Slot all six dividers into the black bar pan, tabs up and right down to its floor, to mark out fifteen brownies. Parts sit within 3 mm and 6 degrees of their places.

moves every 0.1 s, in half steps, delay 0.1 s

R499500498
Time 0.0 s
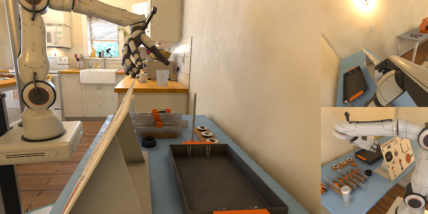C514 R493505447560570462438510422136t521485675i530648677m506649678r482650673l460647646e382448454

Ri499500500m500498500
Ri497500500m500473498r500485502l500497502
Ri494500500m501437479r501441491l502469509
Ri493500499m502423446r502416458l509424494
Rm503445439r503430424l510414454
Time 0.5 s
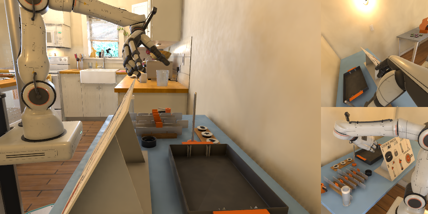C514 R493505447560570462438510422118t521485675i525648677m506600666r483607670l462626654e382448454

Rm502477457r502469435l506446436
Rm501495484r501494470l501486452
Rm500499491r501500497l500501478
Ri500501500m500500493r501500496l501501491
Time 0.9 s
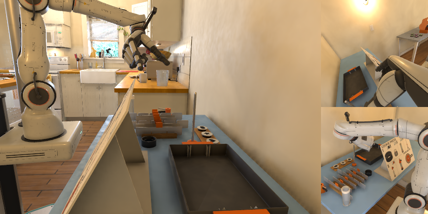C514 R493505447560570462438510422097t521484675i522643678m509562612r485556598l469555591e382448454

R499502503501498502500t500506501i500496500m500500495
R500506507502494506500t500511501i500490500
R502514513502488511500t500513501i500488500
R503522519503486512500t500513500i500489499
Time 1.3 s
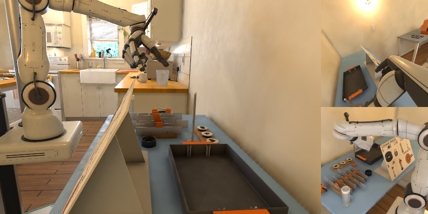C514 R493506449559572464441509420084t522493676i522635678m509562606r486557594l470555585e382448454

R504528524503484515500t499512500i499488500
R505534530502480518500t499512500i499488500
R504538531503478519500t500513500i500487500
R505540530504478521500t500512500i500488500
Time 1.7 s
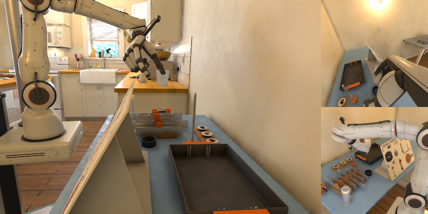C514 R494513455554580473451503413061t521508677i521620678m509562606r486557594l470555585e383448455

R506540527506478520500t500511500i500488500
R505542526506476520500t500510500i500488500
R504542524504476521500t500510500i500488500
R505544523505476523500t500510500i500488500
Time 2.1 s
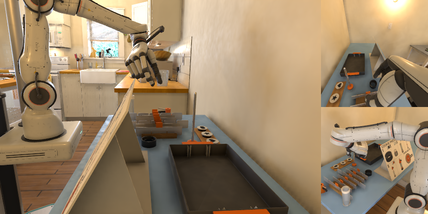C514 R495523462544588484467499406039t521522677i522604678m509562605r486557594l470555585e385448456

R506546520507476522500t500510500i500488500
R505548516506478520500t500510500i500488500
R504548514503478519500t501511500i500495500
R505550511503478519500t500511500i500494500
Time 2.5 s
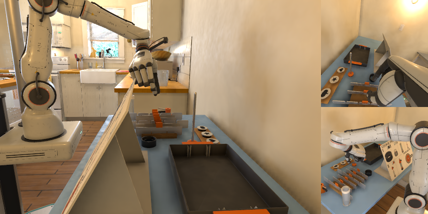C514 R496535467531595493484498401019t521535677i522590678m509561605r486557594l470555585e389449458

R503546508504482517500t500511500
R503542505503486512500t500504499i501490498m500500499r500500498l500501499
R501534502503490508500t500501500i500499500m500501500r499500500l500501500
R500530500503492505500t500502499i500498499
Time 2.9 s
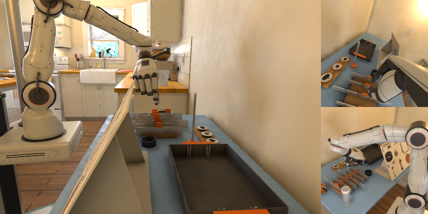C514 R496545470520598498497499400005t521545676i523583677m509562605r486557593l470556584e393449460

R499518498502496503500t501510498i501493498m500500497r500501498l500500498
R499506498t500501500i500502500m500499500r500501500l501500500
Rt500501500i500499500r500500499
Rt500496502i499507502m500500502r500500501
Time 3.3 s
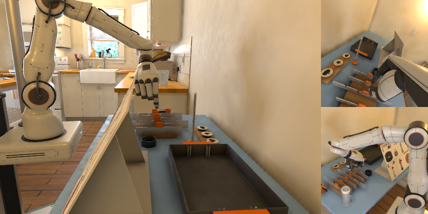C514 R496549470517599500500500400000t522550676i523581677m509562604r486557593l470556583e394450460

Rt500498501i499504501
hold
hold
R498498497
hold
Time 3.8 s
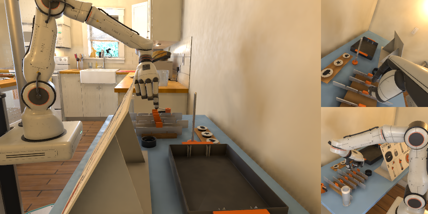C514 R496549470517598500500500400005t522547677i522585678m509562606r486557593l470556584e394450460

hold
R498502501
R502516506502498499500
R505534511
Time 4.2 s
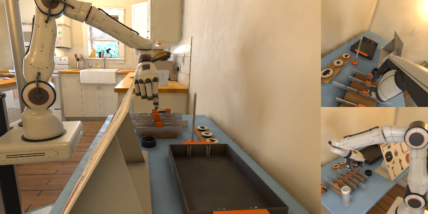C514 R496549470517598500500500400005t522547677i522585678m509562606r486557593l470556584e394450460

R506542513
R506544513502498499500
R503540508
R498534501
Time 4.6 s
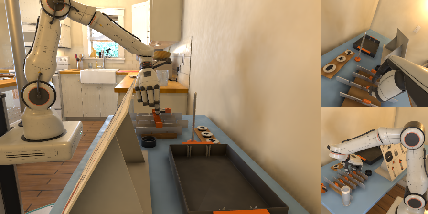C514 R498557473518598501501501400005t522547677i522585678m509562606r486557593l470556584e398451463

R499526498
R499522498
R498512497
R499502498
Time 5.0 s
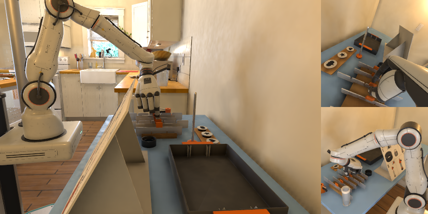C514 R498564473518598501502501400005t522547677i522585678m509562606r486557593l470556584e401452464

hold
hold
Rt500506500i501496500
hold
Rt500506500i501495500
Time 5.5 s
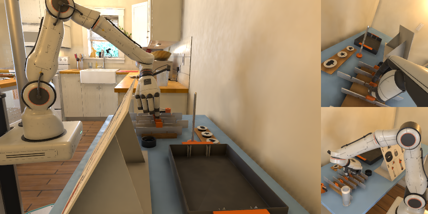C514 R498565473518598501502501400004t522548677i522585678m509562606r486557593l470556584e401452464

Rt500505500i500496500
Rt500505500i500496500
Rt500505500i500495500
Rt500503499i500496499
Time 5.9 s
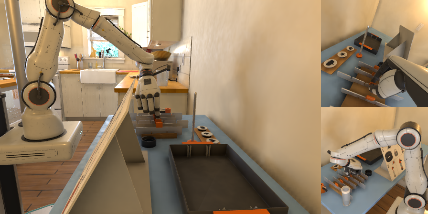C514 R498565473518598501502501400000t522555677i523580678m509562606r486557593l470556584e401452464

Rt501510496i502489496m500500496r500500497l500500498
Rt501517493i503483493m500499495r500500496l500500496
Rt502519493i503483493r500500496l501500496
R499492498i503482493m500500495r500500496l501501496
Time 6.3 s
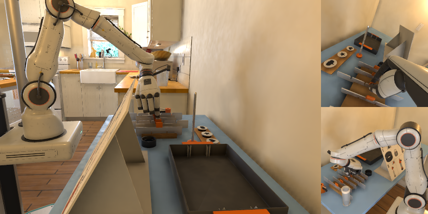C514 R498565473518598501502501400000t522556676i523578678m509562602r486557591l470556582e401452464

R499480498499500503500m500500495r500500496l501501497
R499464498r500501496l501501497
R499446498501498502500m500500496r500501496l500501497
R504428492502494499500m500500496r500501496l500501497
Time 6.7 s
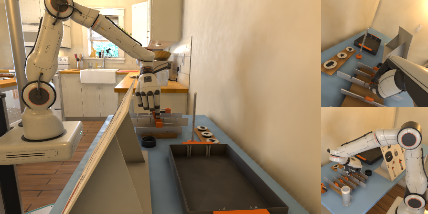C514 R498561473517599501502501400000t522556676i523577678m509561597r486557586l470557578e400451464

R513410480501490497500
R524404467501488497500m500500496r499501497l500501497
R533408459500484500500
R539412450500478500500m500501497r499502498
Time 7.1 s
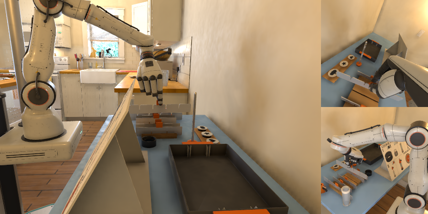C514 R501542470518598503509502400000t522556676i523577678m509562593r486558582l470558574e392449459

R543416445500476500500
R545418442499474498500m500502498r500502498
R547420440499470498500
R546424436499468498500
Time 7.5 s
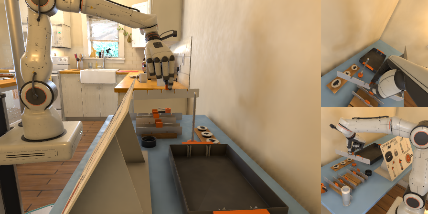C514 R510524458516598507527502404000t522556676i523577678m509563590r486560580l469559573e388449456

R546428432499468498500
R547436429499468498500
R549446425499468498500
R546460424501468497500
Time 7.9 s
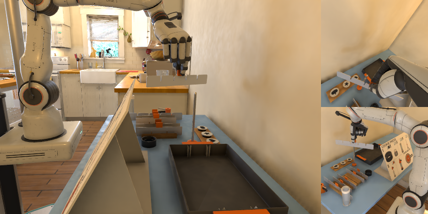C514 R521508444513599510550502413000t522556676i523577678m509564589r486561579l469559572e389449453

R542472422499466496500
R538488420499466496500
R535502419501466497500
R534518418501466497500
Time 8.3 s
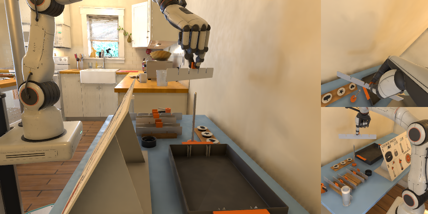C514 R531502427510599514571502429000t522556676i523577678m509564589r486561579l469559572e396450450

R532534417501468497500
R529548416501468497500
R524558417501470497500
R521568419501472497500
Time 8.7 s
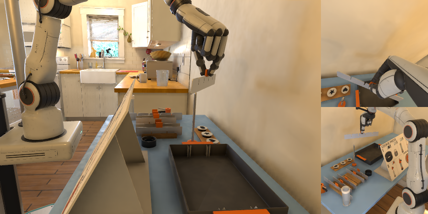C514 R538508409506599516587503450000t522556676i523577678m509564589r486561579l469559572e406453443

R519576423501472497500
R517578427502472499500
R513580429502474499500
R512584430501478497500
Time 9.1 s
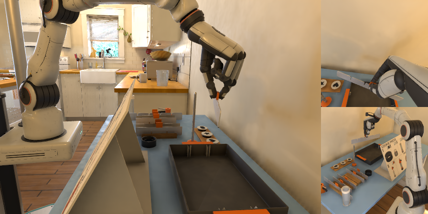C514 R543523392502599517596503471000t522556676i523577678m509564589r486561579l469559572e416459432

R511586433501480497500
R509580444500482500500
R506572458500484500500
R502554474501486497500
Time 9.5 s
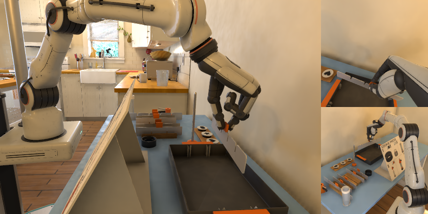C514 R546541377499599517599503488000t522556676i523577678m509564589r486561579l469559572e426470420

R500540486501488497500
R499522496501492497500
R498508501
hold
